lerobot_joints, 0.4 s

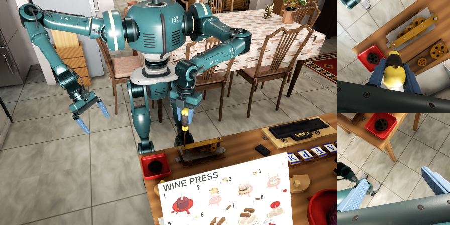R joints 6 109 -42 127 -74 22 -33, 339 -351 178, 36 37 -86, 71 -71 -1, 110. L joints 92 9 -95 77 92 -86 21, 492 -11 238, 1 1 -100, 73 69 1, 33. Torso joints 444. Base. Camera 1154 -261 816, -76 21 -61, 28 96 -1
{"right_j1.pos": 6.0, "right_j2.pos": 109.2, "right_j3.pos": -41.9, "right_j4.pos": 126.6, "right_j5.pos": -73.5, "right_j6.pos": 22.2, "right_j7.pos": -32.5, "right_grip.pos": 100, "left_j1.pos": 91.8, "left_j2.pos": 9.0, "left_j3.pos": -94.9, "left_j4.pos": 77.1, "left_j5.pos": 92.1, "left_j6.pos": -86.1, "left_j7.pos": 21.3, "left_grip.pos": 30, "t1.pos": 443.7, "forward.pos": 0.0, "left.pos": 0.0, "turn_left.pos": 0.0}

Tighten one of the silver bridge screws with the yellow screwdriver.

{"right_j1.pos": 6.9, "right_j2.pos": 109.8, "right_j3.pos": -41.9, "right_j4.pos": 127.0, "right_j5.pos": -72.3, "right_j6.pos": 22.7, "right_j7.pos": -33.0, "right_grip.pos": 100, "left_j1.pos": 91.9, "left_j2.pos": 9.3, "left_j3.pos": -94.4, "left_j4.pos": 77.7, "left_j5.pos": 92.3, "left_j6.pos": -86.0, "left_j7.pos": -31.0, "left_grip.pos": 0, "t1.pos": 437.1, "forward.pos": 0.1, "left.pos": -0.1, "turn_left.pos": 0.0}
